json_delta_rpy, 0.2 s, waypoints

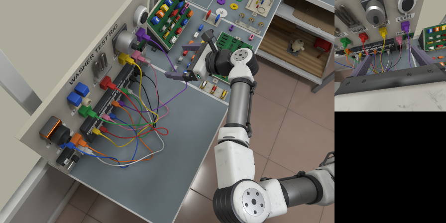R 807 47 363, 78 23 -58, 27 -96 -1, 110. Camera 544 465 1095, 21 -34 -92, -72 -69 9

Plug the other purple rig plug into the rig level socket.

{"done": true}
